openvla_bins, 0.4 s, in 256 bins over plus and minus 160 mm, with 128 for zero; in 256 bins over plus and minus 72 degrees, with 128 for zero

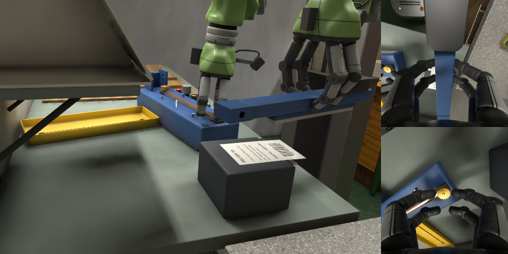R 37 -23 695, -14 93 35, -3 35 -94, 26, tips 18 -22 131, 18 20 130, -18 15 129, -18 -15 130. L 196 -47 535, -5 94 35, 52 32 -79, 29, tips 19 22 146, 18 -23 146, -18 -23 146, -18 22 146. Base. Camera 292, 5 -94 -35

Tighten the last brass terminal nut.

134 132 118 133 45 97 58 128 130 128 128 127 128 128 129 128 128 128 128 128 128 128 128 128 128 29 128 128 128 128 128 128 128 128 128 128 128 128 128 128 128
